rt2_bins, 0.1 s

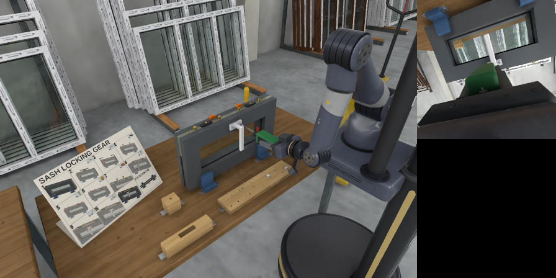R 285 301 993, 96 -4 -26, 4 100 -1, 42. Base. Camera -292 993 1629, 67 -48 -57, -61 -79 -6

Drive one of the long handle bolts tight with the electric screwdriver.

0 128 128 128 128 128 128 181 128 128 128
